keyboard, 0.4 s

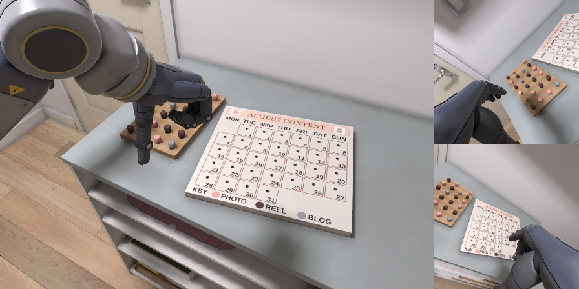R -71 302 331, 0 100 0, 63 0 78, 72, tips 15 -12 123, 16 105 124, 6 44 79, -10 39 71, -21 38 66. L -315 347 582, 0 100 0, -63 0 -78, 96, tips 15 12 123, 21 -106 124, 4 -106 125, -13 -107 122, -28 -104 102. Base. Camera 1353, -2 70 71, 100 3 0

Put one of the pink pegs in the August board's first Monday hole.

R> s1 middle 0 1 -5 ring 0 1 -3 little 1 0 -3 L> r1 s1 B 5 2 1.1
